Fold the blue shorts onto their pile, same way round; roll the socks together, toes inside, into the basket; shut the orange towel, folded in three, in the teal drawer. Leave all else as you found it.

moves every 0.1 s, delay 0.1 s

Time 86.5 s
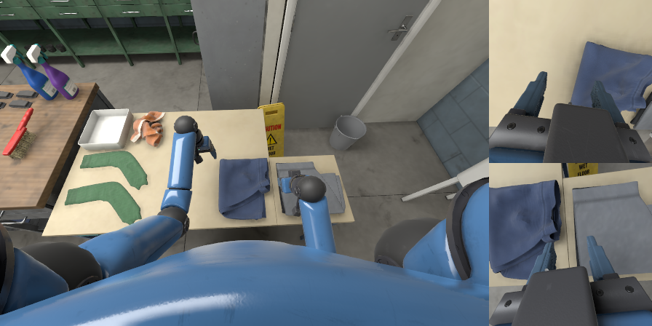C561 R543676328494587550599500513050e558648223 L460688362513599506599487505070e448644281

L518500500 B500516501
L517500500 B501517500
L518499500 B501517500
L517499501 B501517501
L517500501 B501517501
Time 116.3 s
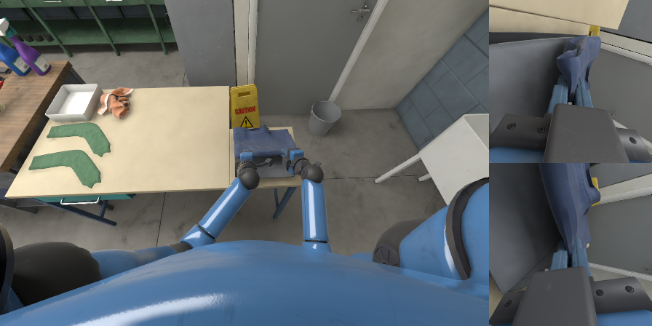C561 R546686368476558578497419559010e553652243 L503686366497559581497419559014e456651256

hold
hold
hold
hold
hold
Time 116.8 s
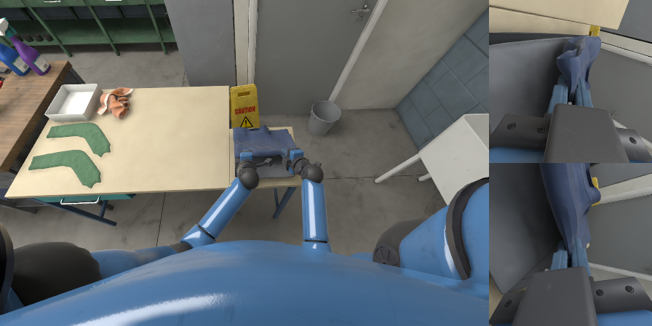C561 R546686368476558578497419559010e553652243 L503686366497559581497419559014e456651256

hold
R500501498 L500501498
R500503496 L500503496
R501505493 L501505493
R502507490 L501506490
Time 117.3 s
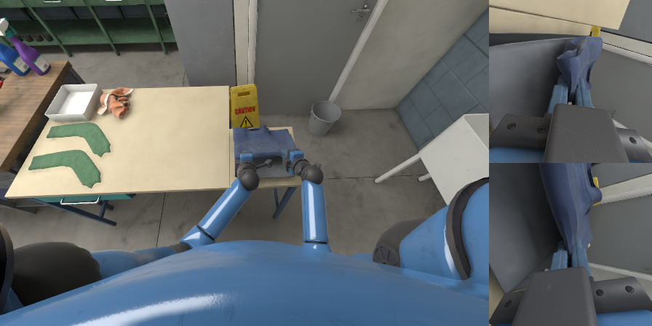C561 R546687367476558578498419559010e553652242 L503687365497559581498419559014e455651255

R502508489 L502508488
R502509488 L502509488500499500500
R502511488 L502511488
R502511488 L501511488
R502511488 L502511487
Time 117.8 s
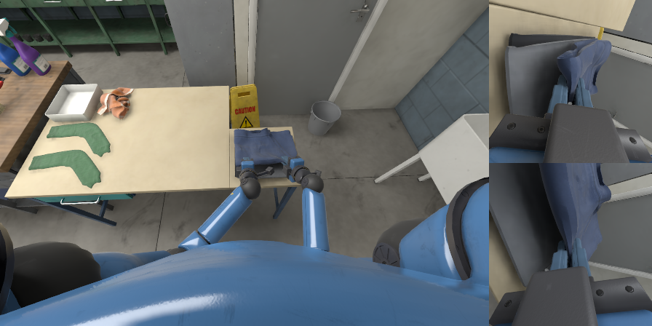C561 R547692361476558578497419559010e552651237 L504692359496559581497419559014e454651252

R502511488 L502511488499500500500
R502510489499500500500 L502510489
R502509490 L502509491
R501507493 L501507493
R501505496 L500505496499500500500
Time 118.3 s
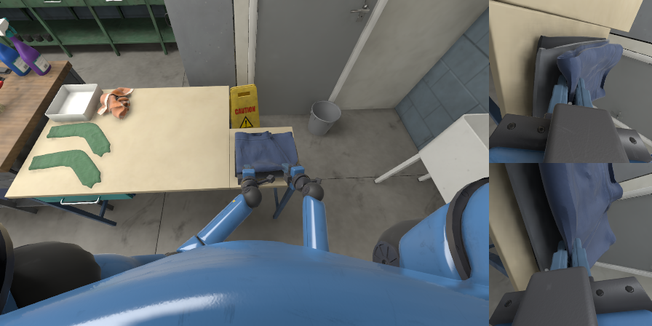C561 R548698355476559577498420560010e551650232 L505698354496559580497420559014e452652250

L500502498
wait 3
R500500499500500500510 L500499499500500500509
R500500499500500500504
R500499499500500500517 L500500500500500500513
hold
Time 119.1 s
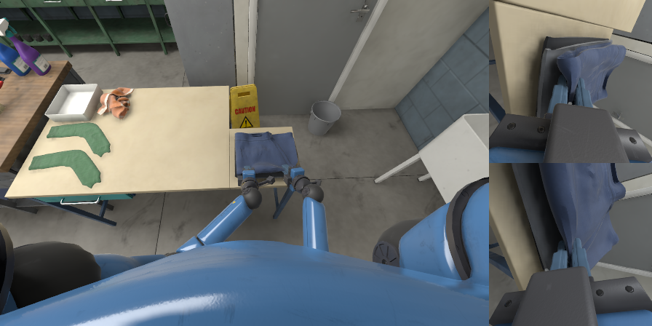C561 R548699355475559577498420560010e551650231 L505699353496560580497420560016e452652250

hold
R500500500
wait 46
R500500500500500500513 L500500500500500500513
hold
hold
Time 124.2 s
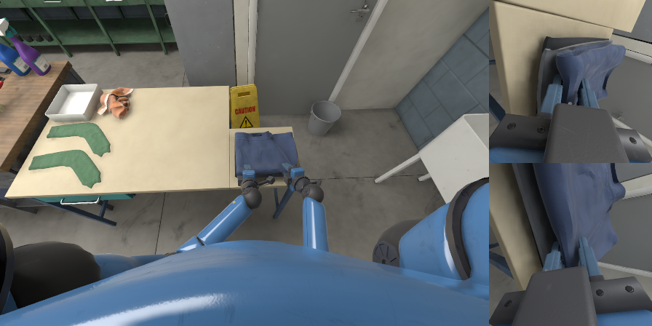C561 R548699355475559577498420560027e551650231 L505699353496560580497420560027e452652250

hold
hold
hold
R500499497 L500499496
R501496491 L501496491
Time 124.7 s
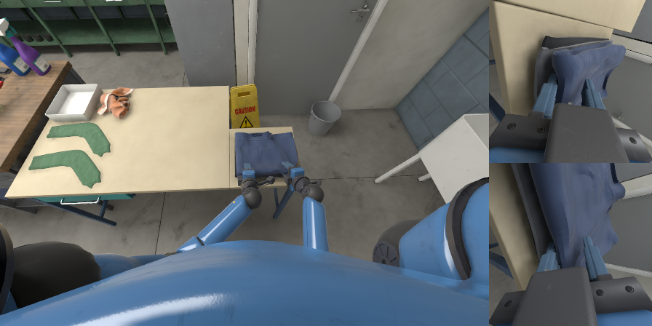C561 R548699355475558577498420560040e551650231 L505699353496560580497420560040e452652250

R501493485 L501493485
R501489480 L500491480
R501488481498501500500 L500488481498502500500
R502487487494505500500 L500487486495504501500
R502487492491508500500 L498487491492505502500
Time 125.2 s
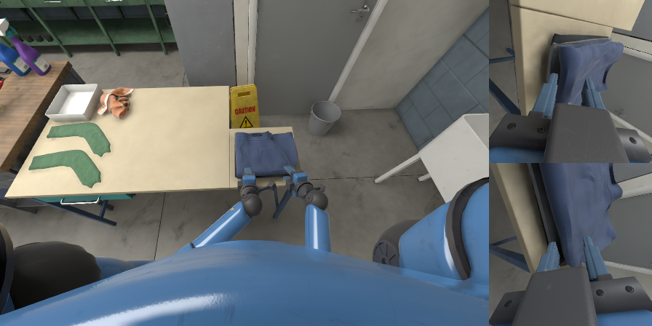C561 R549694346477560576499421562040e550648224 L505694344497562578498422562040e448652246

R503488495490510501500 L494488494490506503500
R504488496489510501500 L492488495489506503500
R504487496489510501500 L491488495490507503500
R504489496489511501500 L490489495490507503500
R503492497489511501500 L489492496489507503500
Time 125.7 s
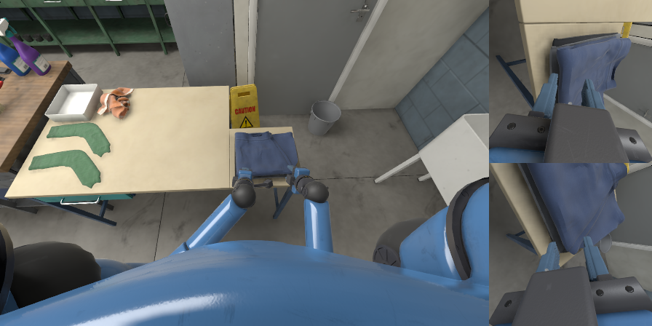C561 R550687343489574566513435575040e552648224 L501688340503576566511435575040e446652244

R502494498491512502500 L489494498491508504500
R502496499494513504500 L489496499494509505500
R501497500496514505500 L490497499496510505500
R501497500497514505500 L489497499497510504500
R501497499497514504500 L488497500497510504500
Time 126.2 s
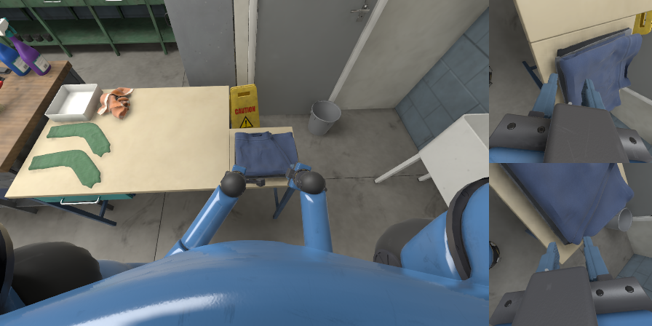C561 R552685342499582557536447577040e554649229 L496685339506584554529447579040e446652244

R501497499497514504500 L489498500497511505500
R500498500497514505500 L489497501497511505500
R500498500496514505500 L488497502497510505500
R500498500496514505500 L487498502497510505500
R500497500497514505500 L487498502497511504500
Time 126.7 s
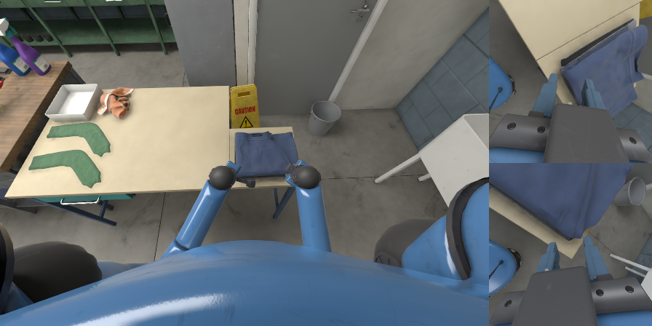C561 R552683342506586551560456567040e555650234 L489683340509587548550455574040e446652244

R500498499497514505500 L487498503496511504500
R499498499497514505500 L487498503496510505500
R500498500497514505500 L487498503497510505500
R500498501497514505500 L486498504497510505500
R499498500496514505500 L486498505497511504500
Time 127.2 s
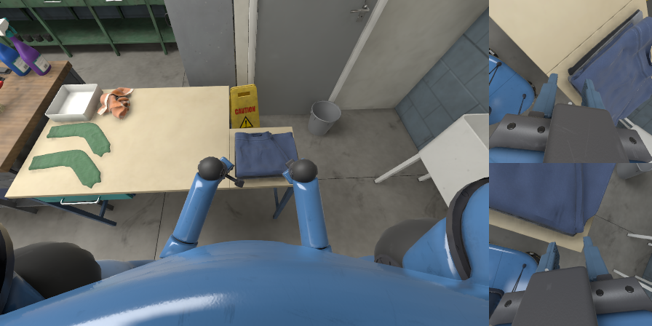C561 R552682342511589544580466549040e555651239 L482682341510591540568464564040e447652246

R498499500496514505500 L485499505497511504500
R498498501497514505500 L485499505497510505500
R499498501497514504500 L485498506497510505500
R499499501497514504500 L484499506496511505500
R498500501496514505500 L483499507496511505500
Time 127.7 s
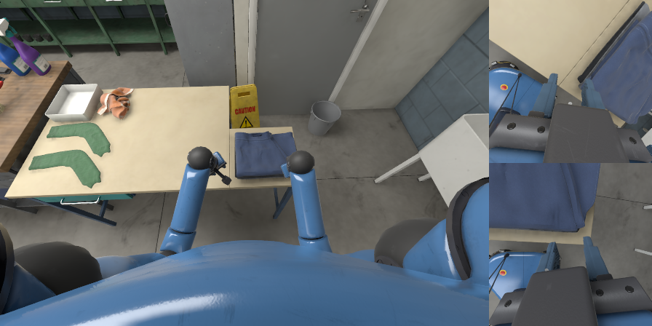C561 R551681342513593535593477527040e555652246 L473682345510594532582474551040e448652252

R497499501496514505500 L483498508497510505500
R497499502497514505500 L483499508497510505500
R497499502497514505500 L483499509497510505500
R497499502497514505500 L483499509497510504500
R497499502497514505500 L482499510497511504500
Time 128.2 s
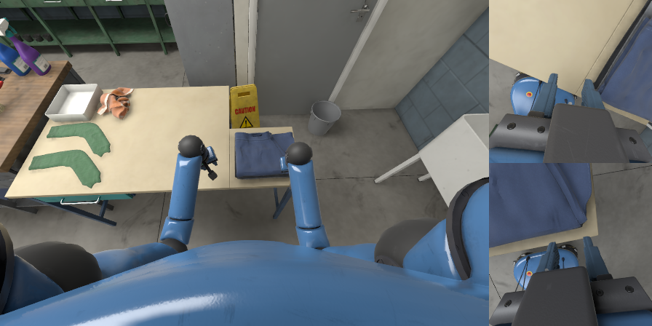C561 R550681343512596526599486504040e554652253 L465681349507597525592484536040e449651259

R497500503497514505500 L481500510496511505500
R496499504497514505500 L481500511496510505500
R496500503496514505500 L481499512497510505500
R496500504497513505500 L482499511498510505500
R496499503497512504500 L483500510498509504500
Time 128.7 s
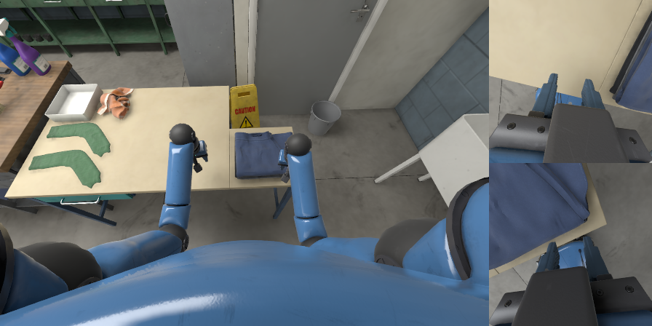C561 R548681345508598516597496475040e553651260 L453681355503598517599495515040e448649269

R496499503498509503500 L486499509498507503500
R497500502499506502500 L490499506498505502500
R499500501499504501500 L494500503499503502500
hold
hold
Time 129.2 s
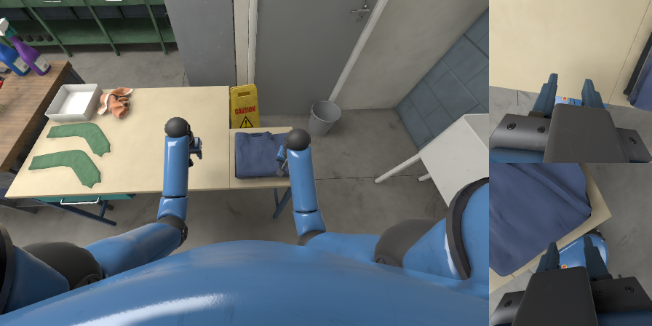C561 R546681346506599512593499462040e552651264 L448681359500599514600500504040e447647274

L500499500
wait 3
B500503500
B501508500
B503514500
R497499500500500500500 B504520500
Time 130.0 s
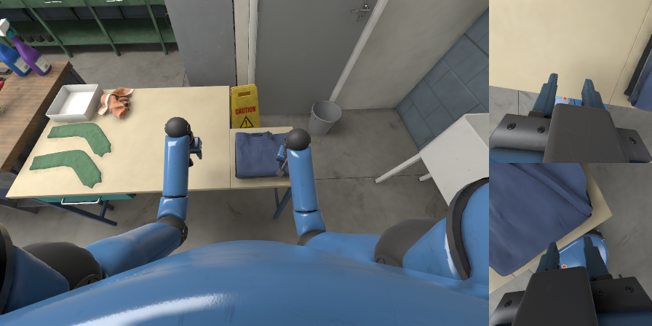C561 R546681346506599512593499463040e551651264 L447681359499599514600500505040e446647275

B505525500
B506530501
B507535501
R500500500 B508541500
B508545500
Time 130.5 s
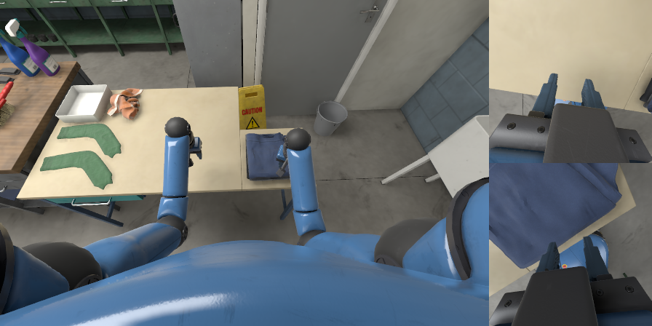C561 R546681346505599512593500463040e552651264 L447681359499599514600500505040e446647274

B509549501
B510553501
B511556501
B511559501
B512562501
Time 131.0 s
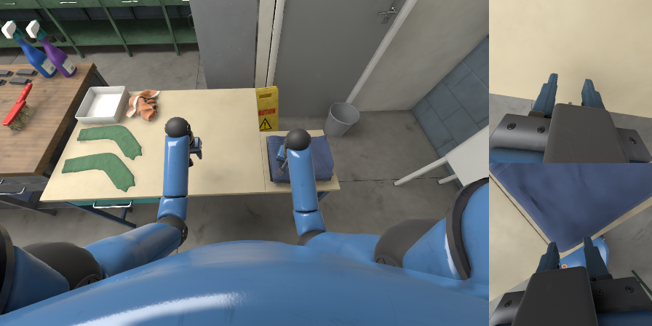C561 R546681346505599512593500463040e549651265 L447681359499599514600500505040e443647275

B513565500
B513567500
B513569501
B513570501
B513571501
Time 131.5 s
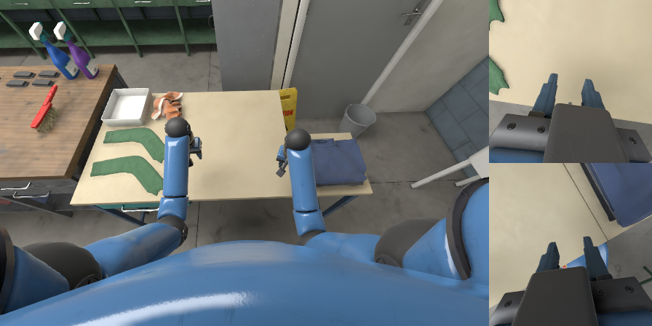C561 R546681346506599512593499463040e552651264 L447681359499599514600500505040e447647274

B513571501
B514571501
B514570501
B513569501
B512567501
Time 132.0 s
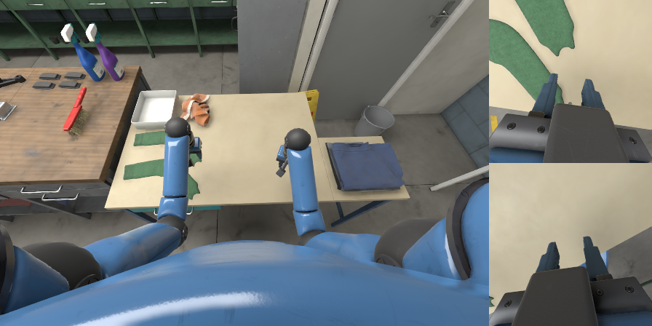C561 R546681346506599512593499463040e552651265 L448681359499599514600500505040e447647275

B512565501
B512563501
B512560501
B511557501
B510553500
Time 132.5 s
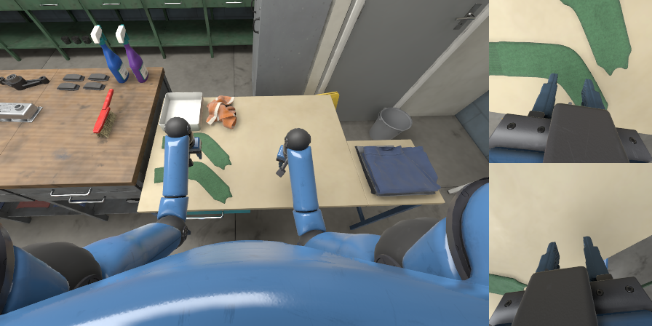C561 R546681346506599512593499463040e553651265 L448681359499599514600500505040e447647275

B509549500
B509545501
B508541501
B507536500
B506530500
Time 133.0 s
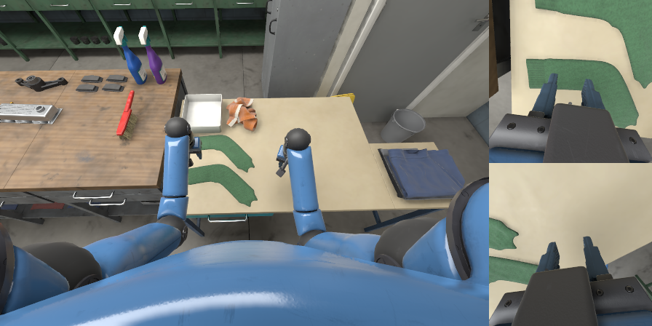C561 R546681346506599512593499463040e553651265 L448681359500599514600500505040e447647275

B505525500
B504520500
B503515500
B501509501
hold
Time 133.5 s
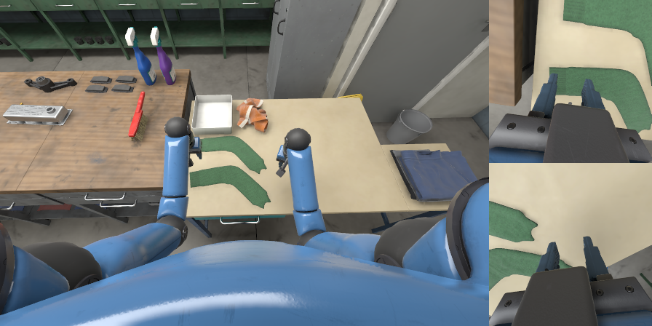C561 R546681346506599512593499463040e553651264 L448681359500599514600500505040e447647274

hold
hold
hold
hold
hold
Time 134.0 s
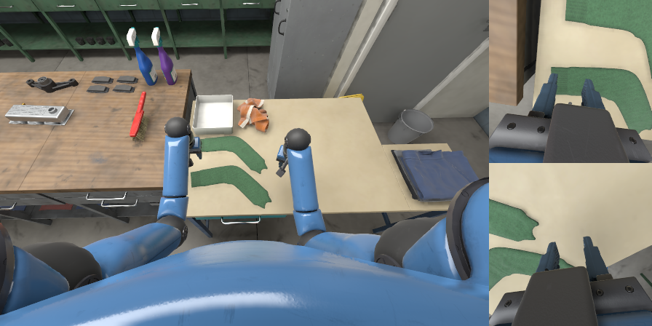C561 R546681346505599512593499463040e552651265 L447681359499599514600500505040e446647275

hold
hold
hold
hold
R500502500 L500502500
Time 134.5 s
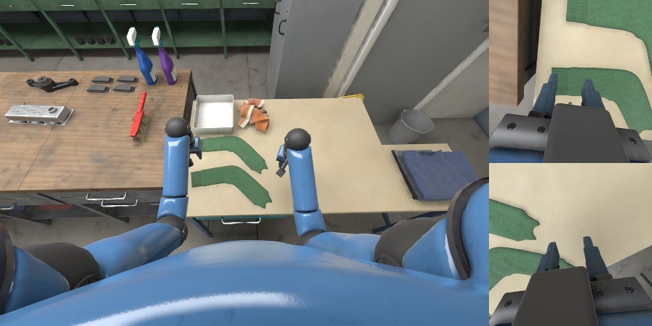C561 R546681346506599512593499463040e552651264 L448681359499599514600500505040e447647275

R500509500e500509500 L500509500e500509500
R500517500e500518500 L500517500e500518500
R500521500e500522500 L500522500e500522500
R500521500e500521500 L500521500e500521500
R500519500e500520500 L500519500e500520500
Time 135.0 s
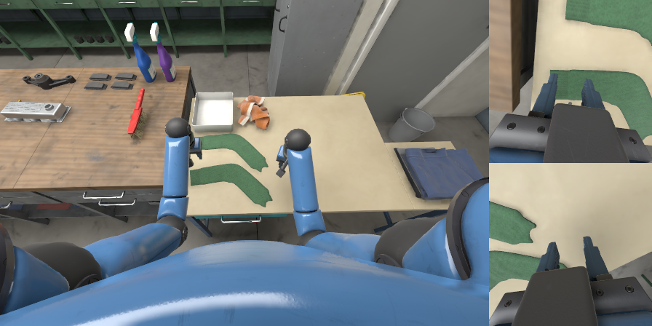C561 R546682346506599512593499463040e552651264 L448682359499599514600500505040e447647274

R500512500e500515501 L500512500e500515501
hold
hold
hold
R500501499
